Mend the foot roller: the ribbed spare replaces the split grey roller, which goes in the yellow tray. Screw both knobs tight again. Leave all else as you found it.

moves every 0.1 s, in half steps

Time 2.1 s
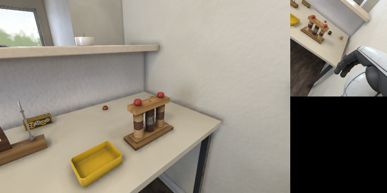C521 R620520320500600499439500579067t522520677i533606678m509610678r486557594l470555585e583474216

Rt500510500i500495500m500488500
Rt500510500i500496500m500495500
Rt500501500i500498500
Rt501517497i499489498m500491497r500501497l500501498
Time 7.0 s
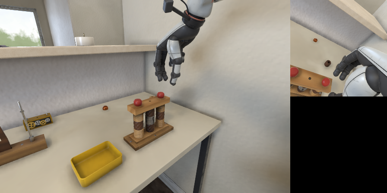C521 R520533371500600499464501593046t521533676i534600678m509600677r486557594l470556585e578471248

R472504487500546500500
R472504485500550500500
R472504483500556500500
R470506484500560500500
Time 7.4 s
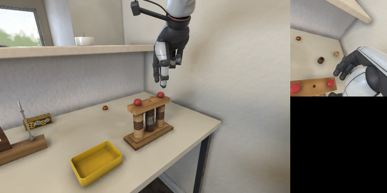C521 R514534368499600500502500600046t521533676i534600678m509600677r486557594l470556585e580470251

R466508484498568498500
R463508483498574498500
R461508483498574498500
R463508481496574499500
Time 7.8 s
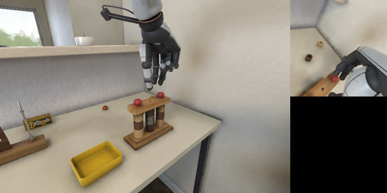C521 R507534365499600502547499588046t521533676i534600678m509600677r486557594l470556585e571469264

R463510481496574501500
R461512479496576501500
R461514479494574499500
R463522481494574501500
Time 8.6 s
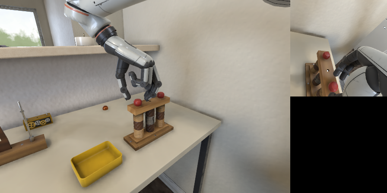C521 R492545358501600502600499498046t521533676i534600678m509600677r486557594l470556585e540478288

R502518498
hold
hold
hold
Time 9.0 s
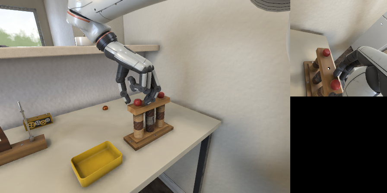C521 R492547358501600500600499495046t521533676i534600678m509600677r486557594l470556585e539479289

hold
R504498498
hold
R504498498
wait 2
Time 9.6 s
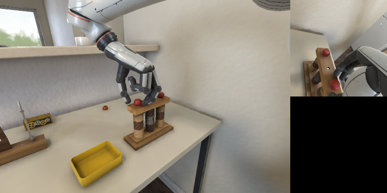C521 R493547357501600500600499495046t521533676i534600678m509600677r486557594l470556585e539479289

Rt500502500i500498500m500499500
R502502500t500504500
R502504500t502520496i499490498m500491498r500500497l500500498
R502506500t500502500i500498500m500497500r499500500l501500500
R502506500t501512497i499493499m500494499r500500499l500500499
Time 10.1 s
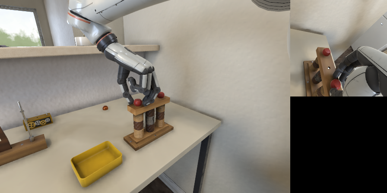C521 R492548357501600500600499495028t522544675i533593677m509594676r486557592l470556584e539479289

R504506499t499491502i500504501m500502502r500500502l500500501
R502498500
R502498498t499490502i501505501
hold
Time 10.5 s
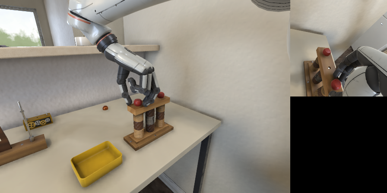C521 R492548357501600500600499495038t521537677i533596678m509596678r486557594l469556585e539479289

Ri500501500
Rt500498500
Rt500499500
Rt500503500i500498500m500497500
Rt500506500i500496500m500495500
R502498498500498502500m500494500
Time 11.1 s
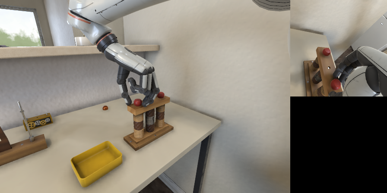C521 R492548357500600500600500495037t521536677i534595678m509593678r486557594l469556585e539479289

Rt500506500i500495500m500494500
R504498499500498500500t500506500i500496500m500494500
R502498500500496500500t500505500i500495500m500494500
Rt500506500i500495500m500494500
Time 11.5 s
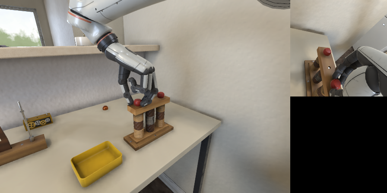C521 R492548357500600500600500498023t521543677i534589678m509586679r486557594l469556585e540478288

R502496498500498500500t500501499i500495500m500499499
R502496498500494500500t500505498i500499499m500497498
R502498498500482500500t501512496i499496498m500494497r500500497l501500497
R502498498500466500500t502519495i499493497m500491496r500500496l501501496
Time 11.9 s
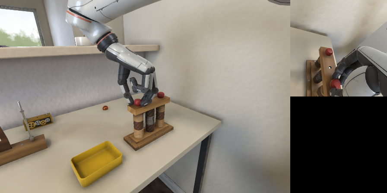C521 R492548357500600499600500508021t522545676i534589678m509585678r486557592l470556583e541478287

R504496498502446502500t501515496i499493498m500493497r500500496
R504494498502430502500t500515496m500492497r500500496l501501496
R504494499502422500500t500517496i498492498r500500496
R502494500502422500500t500519494i498491497m499491496r500501496l501501497
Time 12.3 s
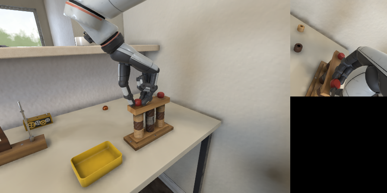C521 R493548357501600499582500558020t522545677i534588678m509585678r486557587l470557578e551472277

R502494500502422502500t501520494i498491497m499490496r500501496l500501497
R504494499502422502500i499490497r500501496l500501497
R504494499502422502500r499501496l500501497
R502494502502424502500
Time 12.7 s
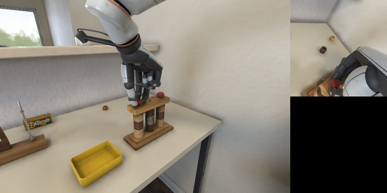C521 R493548357501600499536501593019t522546676i534588678m508585678r486558582l470558575e567469267

R502494502502422502500r499501497l500501497
R502494500501422504500
R502494500501430504500r500502498
R502494500502436504500
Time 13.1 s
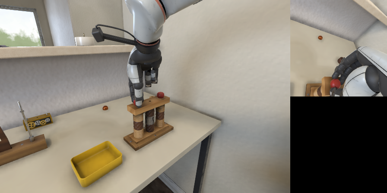C521 R493548357501600498480502598019t522546676i534588678m508585678r486560580l469559572e578470257

R502494500502440504500
R500494500502446502500
R500494500500450502500
R500494500501452504500
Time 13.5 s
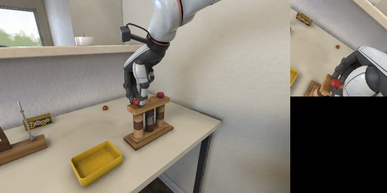C521 R493548357502600499443501582019t521546676i534588678m508585678r486560579l469559572e580470253

R500494500501454504500
R500494500500454502500
R500494500500452502500
R500494500500452502500
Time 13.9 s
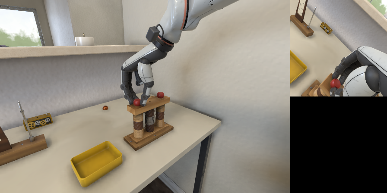C521 R493548357501600500417501556019t521546676i534588678m508585678r486560579l469559572e577470255

R500494500498448502500
R500494500498446500500
R500494500500440500500
R500494498500434500500
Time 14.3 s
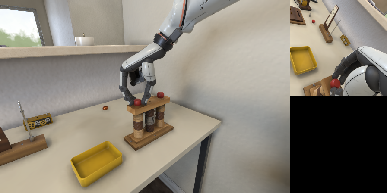C521 R493548357501600501403501522019t521546676i534588678m508585678r486560579l469559572e571469263

R500494498498428500500
R500494498498424500500
R500494498498422498500
R500494498498422498500
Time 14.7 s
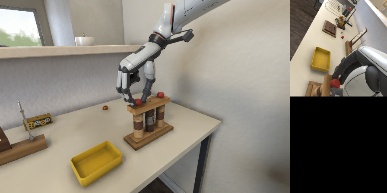C521 R493548357500600502409501459019t522546676i534588678m508585678r486560579l469559572e564471279

R500494498496422499500
R499496496496424499500
R499496496498436496500
R501496496498452496500
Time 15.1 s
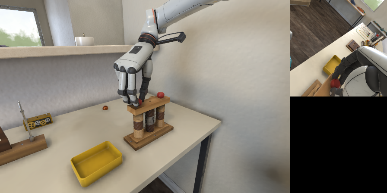C521 R492548357499600501441501419019t522546677i534588678m508585678r486560579l469559572e556476294

R501496496498472496500
hold
hold
R501494496t500516495i498492498m500492497r500501500
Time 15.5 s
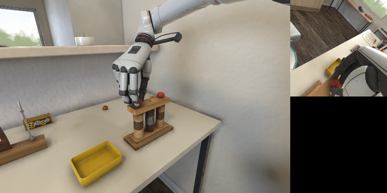C521 R492548357500600500448500415019t522546677i534588678m508585678r486560579l469559572e554477297

R501494496500506498500t500507498i499497499m500497499
R501494496500524498500t500499500i500501500m500501500r500499500
R503494496500546500500r500499500
R505494495500568500500t501500500i500502500m500502500
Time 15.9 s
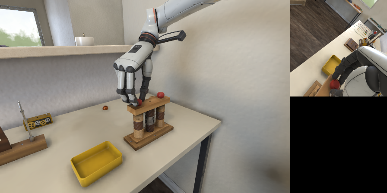C521 R492547357500600500434500425024t521542677i534589678m508586678r486560580l469559572e556475293

R505498495500582500500t501500500i500503500m500502500
R504500498502588500500t501497499i500505500m500505499l500500501
R502500498502588502500t500496499m500508499r500499502l500499502
R504498498502584502500t500497500m500506500r500498509l501497507
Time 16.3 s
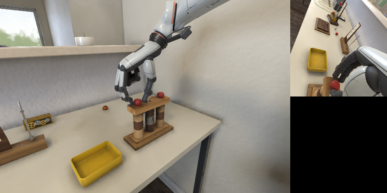C521 R492547357501600499401501487033t522539676i534593678m509593678r486559581l469558573e565470276

R504498498502578502500m500502500r500498507l501498505
R502500498502570502500l501498508
R502500498504566499500t500501500r500500503
R502500498504558499500l501499505
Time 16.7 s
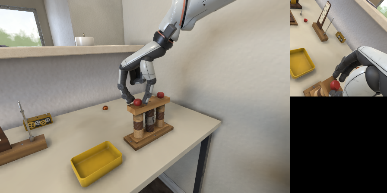C521 R492547357501600499408501539034t522539677i534594678m508594678r486557589l470556582e572469261

R502500498502552500500r500500503
R502502498502550500500r499500503l500500502
R502500498502550500500r499500503l500500501
R502500500502548500500r500500503
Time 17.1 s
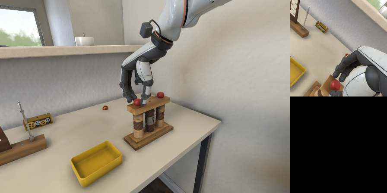C521 R492547356500600498426501567033t522539677i534594678m508594678r486557592l469555585e577470254

R502500500502548498500
R500500500502548498500
R500500500502548498500
R502502500502550498500
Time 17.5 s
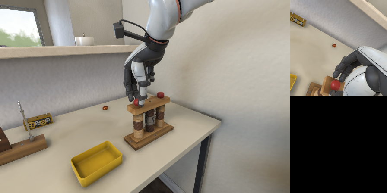C521 R492547357500600499455501589033t522539677i534594678m508594678r486557594l470555585e580470253

R500502500502554498500
R500500502502558498500
R500500502500566498500
R500500502500582498500
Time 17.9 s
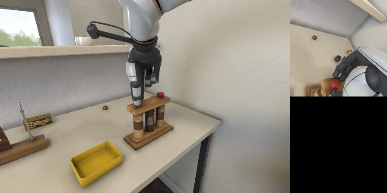C521 R492547357499600499506501600033t522539677i534594678m508594678r486557594l470555585e577469258

R500502502500596498500
R500502502500602498500
R500502502498604496500
R500502502498604496500
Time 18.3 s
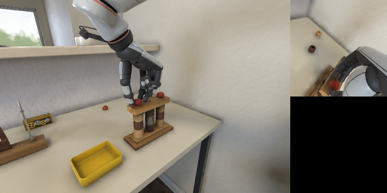C521 R492546357498600500574501567033t522539677i534594678m508594678r486557594l470555585e560470271

R500504500498602496500
R502504500496602497500
R502504500496594499500
R502504500498578498500
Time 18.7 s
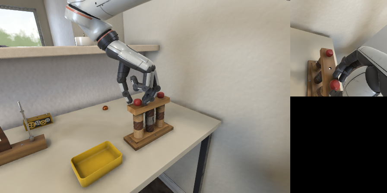C521 R492547357499600501600501500033t522539677i534594678m508594678r486557594l470555585e542477286

R502504500498556498500
R502502500498528500500
hold
hold
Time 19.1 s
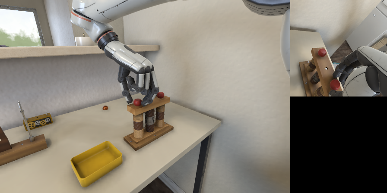C521 R492547357499600501598501482033t522539677i534594678m508594678r486557594l470555585e538480291

hold
Rt500503500i500498500m500497500
R502500498500498498500t500505500i500496500m500495500
hold
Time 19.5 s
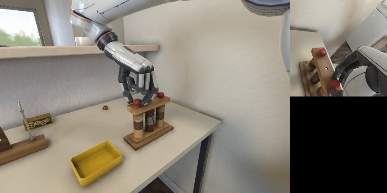C521 R492547357500600500598500483027t522543677i534591678m508590678r486557594l470555585e538480291

R504500499500498500500t500504500i500496500m500495500
R504500499500496500500t500504500i500496500m500495500
R504500498500494500500t500499500i500496500m500495500
R502500498500478500500t500501499i499500500m501500500
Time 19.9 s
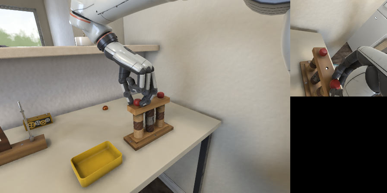C521 R492548357500600500599500485022t522543677i534588678m508586678r486557594l470555585e538480291

R502498498500454500500t500508498i499498499m500498499r500500499l501500499
R504496498500430500500t501516496i499495498m500496498r500500496l501501496
R504496498502412502500t501519495i499492498m500492497
R504496499502402502500i499491498r500500496l501501496
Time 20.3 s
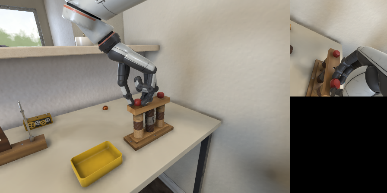C521 R493548356500600499590500543020t522546676i534589678m509586678r486557590l470556581e547474281

R504494499502398502500r500500496l501501496
R504494501502396502500m499493497r500500496
R504494501502396502500i498491497r499501496l500501497
R502494500504398501500r499501496l500501497
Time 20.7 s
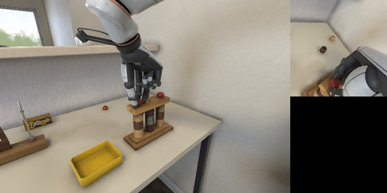C521 R493548357501600498534501594020t522546676i534588678m508585678r486558585l470558577e567469267

R502494500504402503500
R502494500502416504500r500501496l500501497
R502494500502434504500
R500494500502442504500
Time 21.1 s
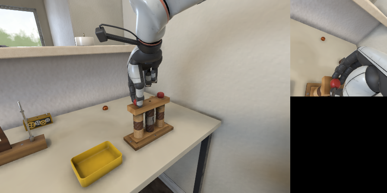C521 R493548357502600499475501597020t521546676i533589678m508586678r486559581l469559573e579470256

R500494500502444504500r500502498l500501499
R500494500501448504500
R500494500500452502500
R500494500500454502500
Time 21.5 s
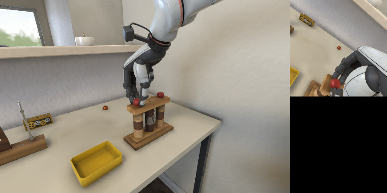C521 R493548357502600500443501582020t521546676i533588678m508586678r486560580l469560573e579470253

R500494500500452502500
R500494500500452502500
R500494498500452502500
R500494498501450504500
